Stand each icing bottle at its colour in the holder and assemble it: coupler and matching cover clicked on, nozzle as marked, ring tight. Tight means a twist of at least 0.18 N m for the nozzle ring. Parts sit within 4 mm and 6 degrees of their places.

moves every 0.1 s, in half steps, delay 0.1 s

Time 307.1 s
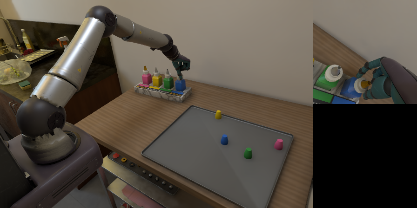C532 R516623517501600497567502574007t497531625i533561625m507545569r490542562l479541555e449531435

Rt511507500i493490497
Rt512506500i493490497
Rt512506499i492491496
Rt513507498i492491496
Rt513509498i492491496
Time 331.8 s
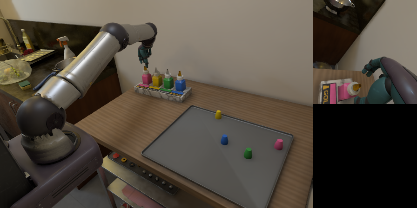C532 R469613548499600504465496594057t515511624i524583626m506583626r490540566l479539559e456545438

R500512497t500502500i500498500m500497500
R500528497t500505500i500495500m500495500
R499542496m500495500
R499546496t500504500i500495500m500495500
R501546496t500504500i500495500m500495500
R501542496t500504500i500495500m500495500
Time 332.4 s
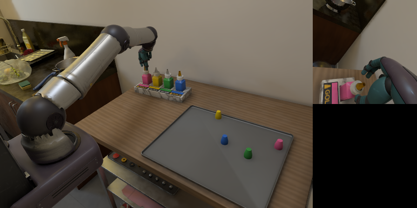C532 R469620548499600503465496594047t515516625i524577626m506577626r490540566l479539559e457548439

R500532497t500504500i500494500m500494500
R500520497t500504500i500494500m500494500
R499512496t500504500i500494500m500494500
Rt500504500i500494500m500494500
Rt500505500i500494500m500494500
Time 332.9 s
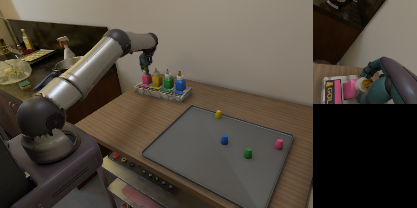C532 R469625548499600504465496594032t515521625i524568626m506568626r490540566l479539559e457551439

Rt500501500i500494500m500500499
Rt500507498i500496498m500496498r500500499
R501498496499502501500t501520495i499492497m500491496r500500497l500500498
R500498497499516501500t502525493i498490496m500488496
R500498497500530500500r500500497l501500497
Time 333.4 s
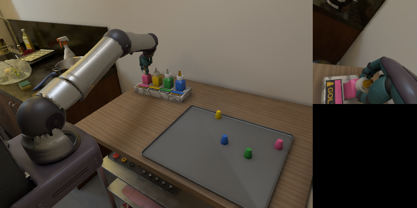C532 R469626548499600503467497594027t515524624i524565625m506566625r490540564l479539558e457550439

R500498497500542500500i498489497m500488496r500500497
R499498496500548500500r500500497l501501498e460450503
R500498497500550500500t504524493i498488497m499487495r500500497l500500498
R500498497501550499500t505527491i498487496m499485494r500500497l500500498
R501498496501550499500t507530489i498485495m499483493l500500498
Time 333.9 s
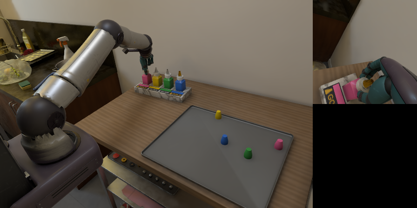C532 R469626548499600503498497600026t513524624i524564625m506566625r490540560l479539554e450541440

R501498496501550499500t507532489r500501497l500501498
R501498496500550500500i497485495l500501498
R500498497500550500500t508531489
R500498497500550500500
R501498496500552500500r499501499l500501499
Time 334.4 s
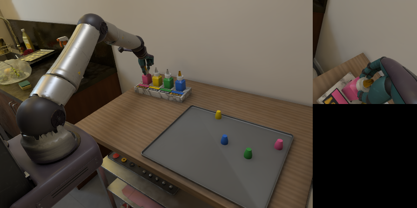C532 R469626548500600503532497595026t512525624i524565625m506567625r491541557l479541552e435536443

R501498496500552500500
R501496496499552499500
R501496496499552499500t510531488i497484494r500502499
R501496496499552499500
R501496496501552499500t512531488m499482492
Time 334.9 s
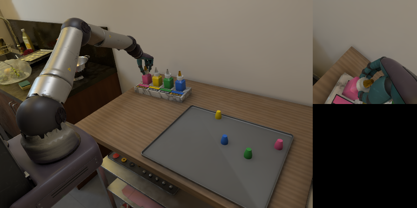C532 R469626548501600503562497578026t511525624i524564625m506567626r490543556l478542551e419540448

R501496496501552499500
R501496496500552500500
R501496496499552499500t514532488
R501496496499552499500
R500496494499550499500
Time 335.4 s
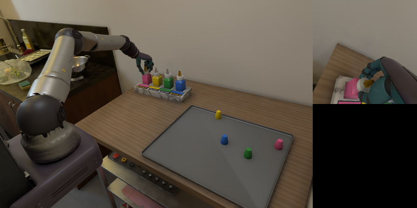C532 R469626548503600502585497553024t515525624i524562624m505567626r490543556l478542551e412549451

R500498494500538500500i498488496m500481492
Rt505530489i498489497m500478492
Rt494519492i499491497m501482493
Rt493510497i499490497m500484494
R494500492t493511496i499489496m500483493
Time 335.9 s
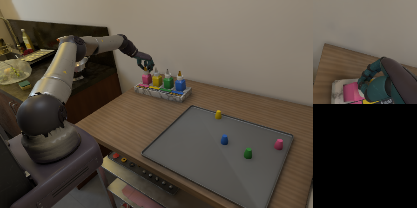C532 R470625548504600502592496538000t526547618i522555623m507562625r490543556l478542551e412555452

Rt493512495i498488496
R499498496500500500500t493513494i498487495m499481492
R499498496
Rt493514494i498486495m497481492
Rt493515493
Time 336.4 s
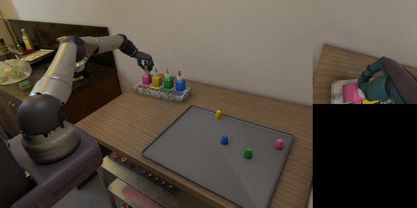C532 R470625549504600502593495538000t526547619i523555624m508559626r490543556l478542551e412555452

Ri498486494m498481491
Rt494516492i498485494
Rm498481491
Rt493516491
Rt495514493i496487495m495483492
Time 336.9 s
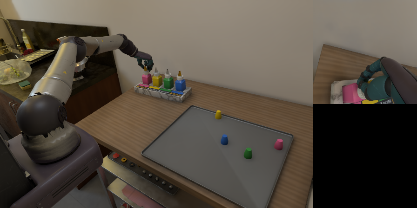C532 R470625549504600502593495538000t526548619i524555625m508558626r490543556l478542551e412555453

Rt494500498i498498498m499493495r500498502l500499501
Rt491479503i501516502m500510499r500498506l501498506
Rt490468504i501522501m500517499r500497507l501498505
Rt489462506i501518501r500499508l500499503
Rt488464504i500511499m499512500l500500502
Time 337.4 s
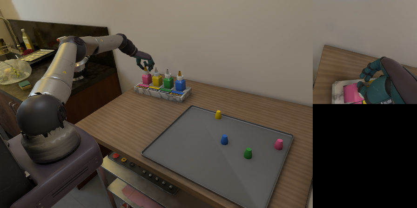C532 R469625549504600502593496538034t519524623i524574627m507572625r490540563l479539556e412555453

Rt492480500r500500502
Rt499499500r500500501
Rt502507501l500500502
Rt503509501i500499500
hold
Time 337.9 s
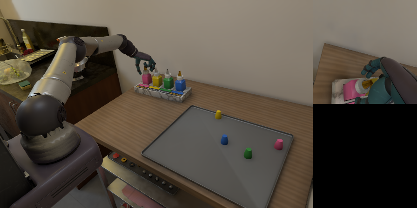C532 R469625548504600502592496538050t514513624i524579626m506578625r490540566l478539558e412555452

Rl501500501
Rt500502500
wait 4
R501496496
R501496496499500501500
hold
R501498496
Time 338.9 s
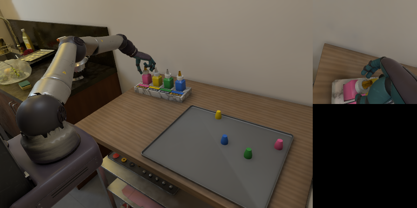C532 R470625548503600502592496538047t515516624i524578626m506578625r490540566l479539559e413555453

hold
hold
R496500493500486500500
R491502489500472500500
R489500489500462500500
R493498490501458499500
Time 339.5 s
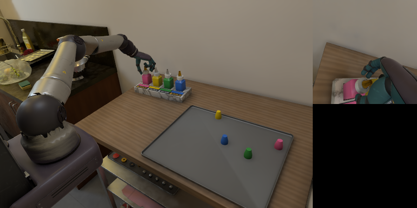C532 R469625548503600501589497546047t515516624i524578626m506578625r490540566l479539559e411551451

R497498494503458500500
R500498494501458501500
R501498496500458500500
R501498496500456500500
R500498497500456500500
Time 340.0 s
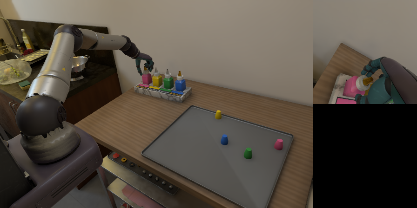C532 R468626547502600502571497570047t515516624i524578626m506578625r490540566l479539559e415542449

R500496497501458501500
R500496497501470501500
hold
hold
hold
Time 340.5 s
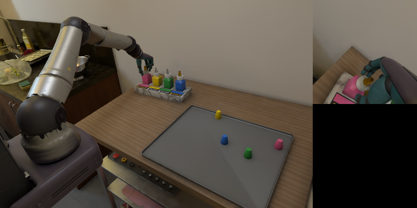C532 R468625547502600503554497584047t515516624i524578626m506578625r490540566l479539559e423538446

hold
hold
Rt500504500i500494499m500496500
hold
Rt500504500i500494499m500496500
Rt500503500i500496500m500496500
